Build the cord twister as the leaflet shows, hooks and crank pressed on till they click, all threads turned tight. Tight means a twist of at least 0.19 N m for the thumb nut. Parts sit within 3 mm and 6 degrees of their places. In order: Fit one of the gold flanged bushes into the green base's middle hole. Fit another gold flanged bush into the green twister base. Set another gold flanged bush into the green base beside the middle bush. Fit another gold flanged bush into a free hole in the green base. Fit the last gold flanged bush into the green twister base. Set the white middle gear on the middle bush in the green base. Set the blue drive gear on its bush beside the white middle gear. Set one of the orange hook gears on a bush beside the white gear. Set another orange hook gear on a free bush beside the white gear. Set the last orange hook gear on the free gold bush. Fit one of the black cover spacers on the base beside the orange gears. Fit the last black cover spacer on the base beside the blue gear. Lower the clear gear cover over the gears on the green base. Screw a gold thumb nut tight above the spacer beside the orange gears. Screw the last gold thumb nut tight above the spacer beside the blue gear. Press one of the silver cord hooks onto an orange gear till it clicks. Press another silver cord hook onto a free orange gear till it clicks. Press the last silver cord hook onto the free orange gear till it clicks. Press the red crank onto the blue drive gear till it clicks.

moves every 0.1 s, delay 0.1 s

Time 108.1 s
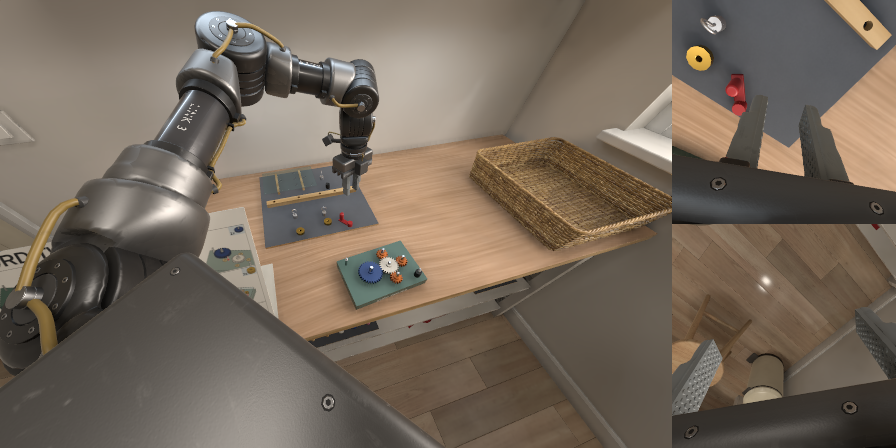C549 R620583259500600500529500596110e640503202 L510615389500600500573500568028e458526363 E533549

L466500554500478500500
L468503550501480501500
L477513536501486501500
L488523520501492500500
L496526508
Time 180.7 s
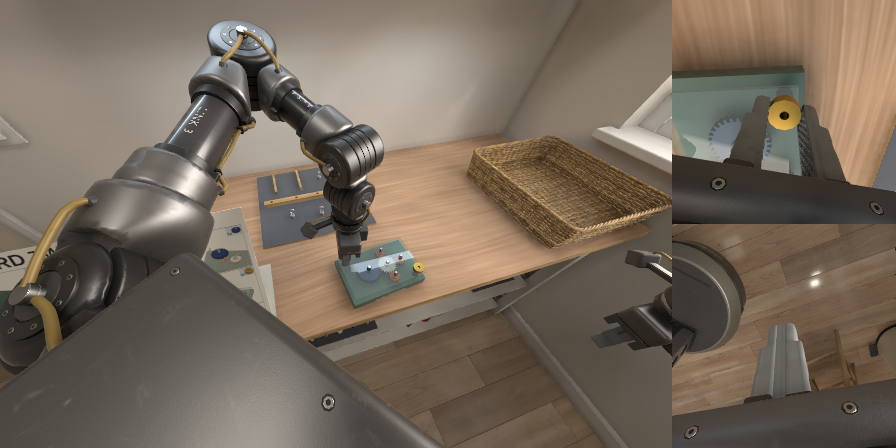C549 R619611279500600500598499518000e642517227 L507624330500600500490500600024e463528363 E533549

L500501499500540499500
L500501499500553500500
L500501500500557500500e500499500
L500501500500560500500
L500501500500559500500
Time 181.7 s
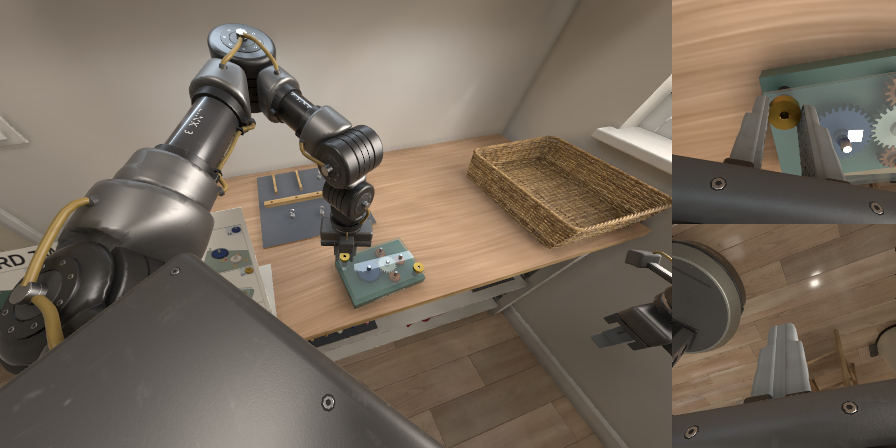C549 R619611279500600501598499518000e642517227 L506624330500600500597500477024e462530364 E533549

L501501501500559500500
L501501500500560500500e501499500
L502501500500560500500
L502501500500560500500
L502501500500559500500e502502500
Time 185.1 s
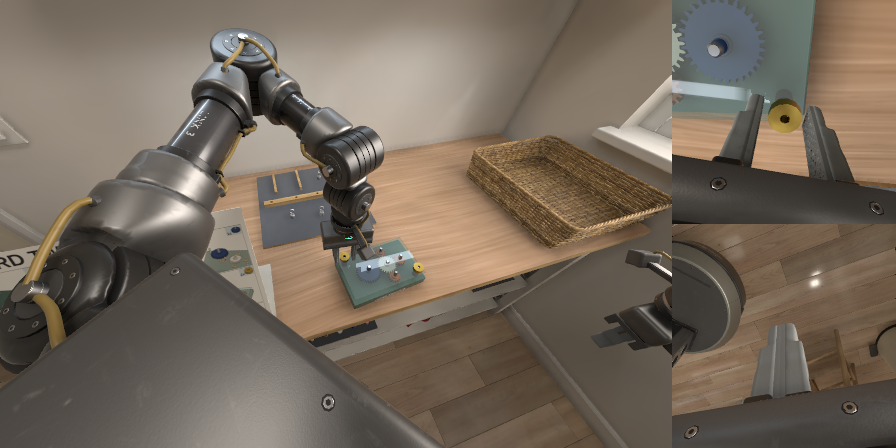C549 R619611279500600500598499518000e642517227 L506624330499600500408500461033e463531364 E533549

L500500500500439500500
L500500500500439500500
L500500500500439500500e499498500
L500500500500439500500
L500499500501439500500
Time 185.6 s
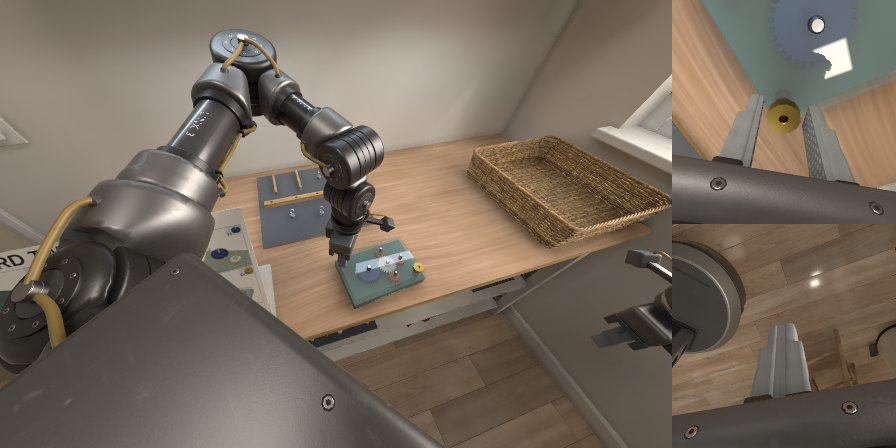C549 R619611279500600500598499518000e642517227 L507624330500600500491500400033e462530363 E533549

L499500499500439500500e500499499
L499500499500439500500
L500500500500439500500
L500500500500439500500
L500500500500439500500e501498499
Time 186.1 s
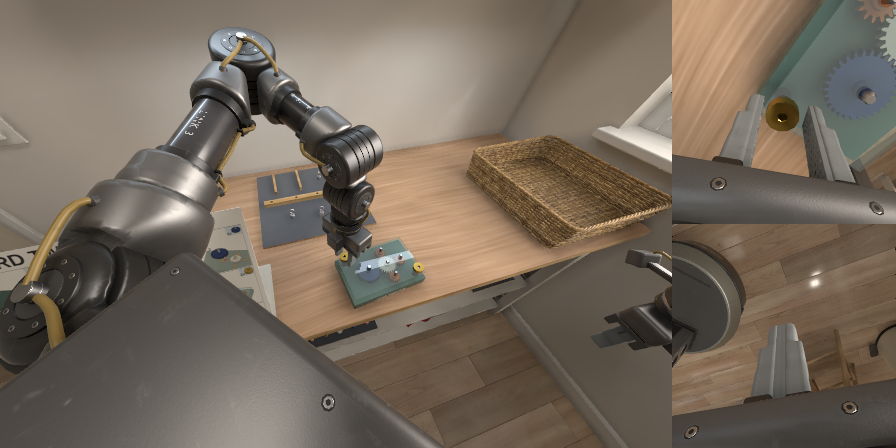C549 R619611279500600500598499518000e642517227 L507624330500600499584500445033e462531364 E533549

L500500500500439500500
L500499500501438500500
L500500500500439500500
L500500500500439500500e501497499
L500500500500438500500
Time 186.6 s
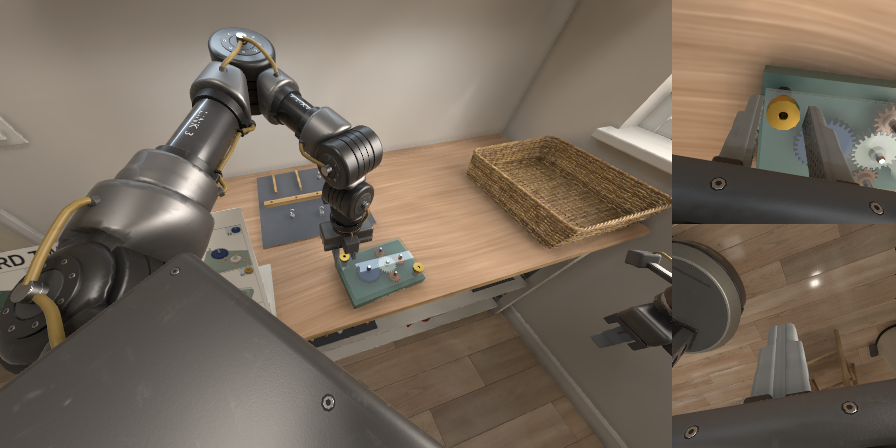C549 R619611279500600500598499518000e642517227 L506624330500600500588500548033e462530364 E533549

L500499500500439500500
L500499500500439500500
L500500500500439500500e502499499
L500500500500439500500
L500500500500443500500
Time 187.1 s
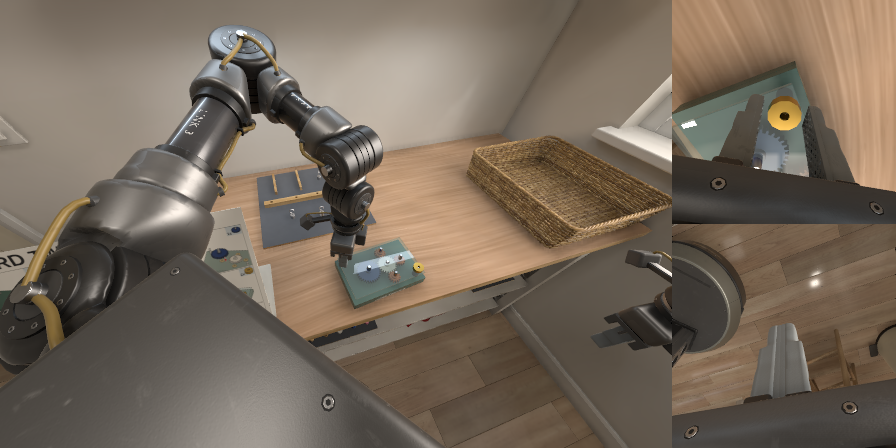C549 R619611279500600500598499518000e642517227 L507624330500600500499500600033e463529363 E533549

L500499500500456500500e501498499
L500500500500470500500
L500500500500483500500
L500500500500491500480
hold
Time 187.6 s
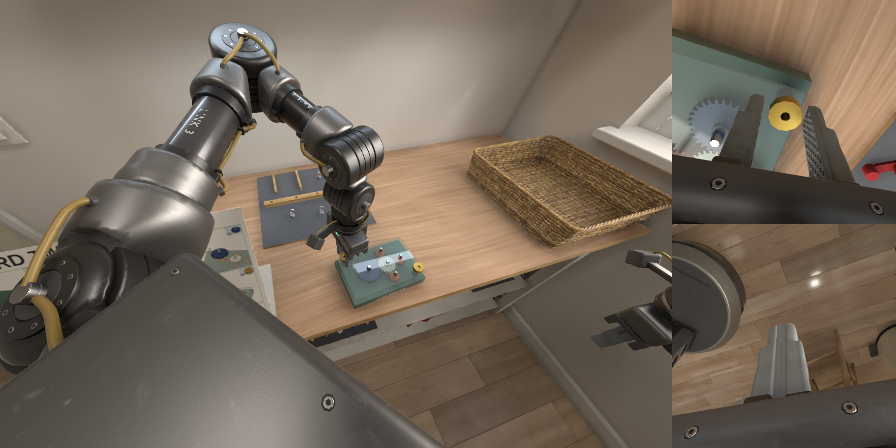C549 R619611279500600500598499518000e642517227 L507624330500600501452499588028e463529363 E533549

hold
hold
L500500499500508500500
L500500499499528500500
L500500499499547500500e499501500
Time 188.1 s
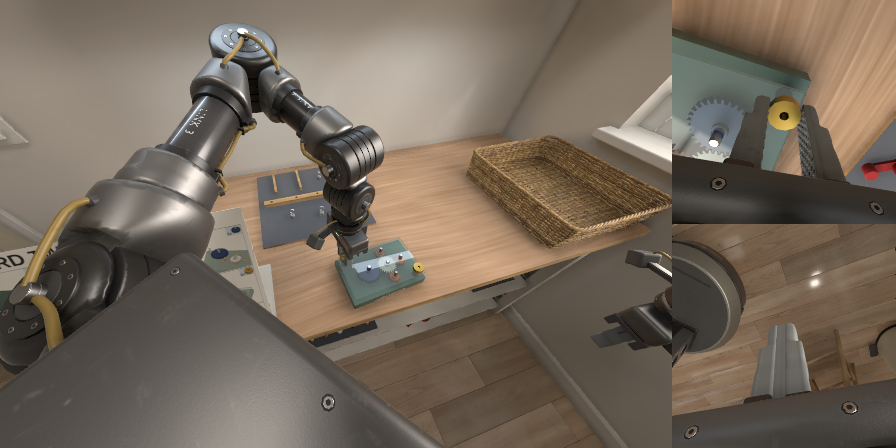C549 R619611279500600500598499518000e642517227 L507624330500600500465499594024e463529363 E533549

L500500499500558500500
L500500499500562500500
L500500499499562500500e499501500
L500500500499564500500
L500500500500563500500
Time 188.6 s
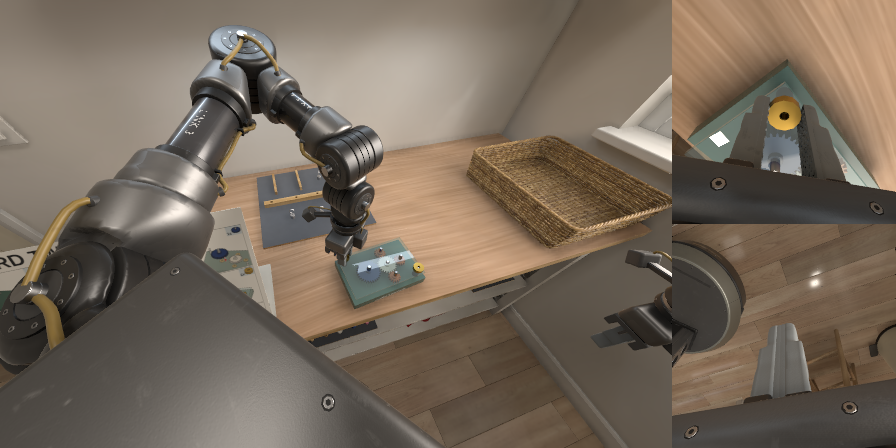C549 R619611279500600501598499518000e642517227 L507624330500600500565500576024e463530363 E533549

L500500500500564500500e499498500
L500500500500564500500
L500500500500564500500
L501500500500563500500
L501500500500563500500e501500500
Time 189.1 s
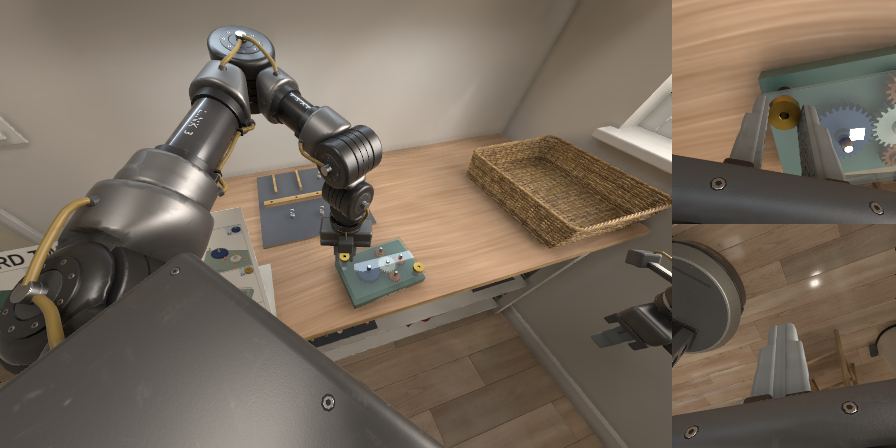C549 R619610279500600500598499518000e642517227 L506624330500600500597500474024e462530364 E533549

L501500500500564500500
L501500500500564500500
L501500500500564500500e502500499
L502500500500564500500
L502500500500563500500
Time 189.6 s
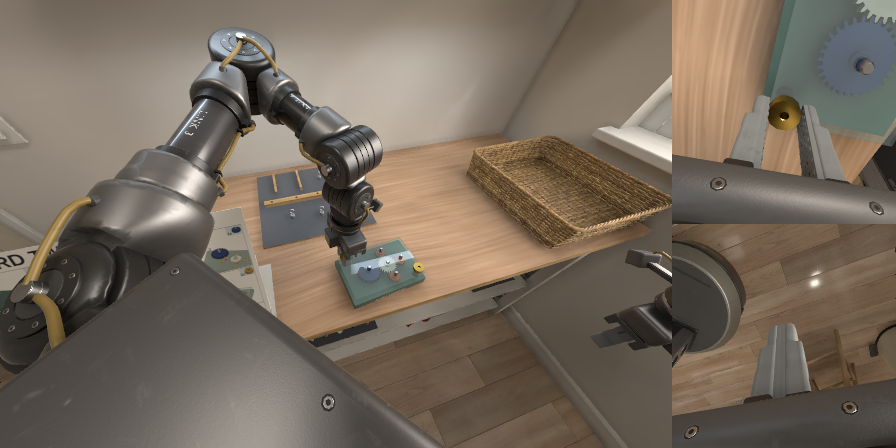C549 R619611279501600500598499518000e642517227 L506624330500600500529500404024e462530363 E533549

L502500500500564500500e501500500
L502500499500565500500
L502500499500564500500
L502500499500563500500e500499501
L502500499499564500500
